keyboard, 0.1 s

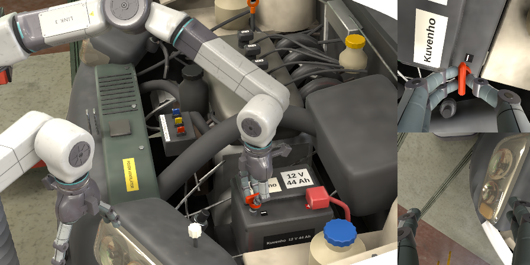R -251 924 859, 0 100 0, 57 0 82, 126, tips 0 -75 146, 12 74 147, -12 74 147. L 87 1059 1112, -2 100 5, 37 5 -93, 8, tips 0 10 145, 12 -15 147, -12 -14 147. Camera 1851, -3 61 79, 100 4 0

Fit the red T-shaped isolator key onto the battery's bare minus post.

L> f3 x8 thumb 0 -3 -2 index 0 2 -2 middle 0 2 -2
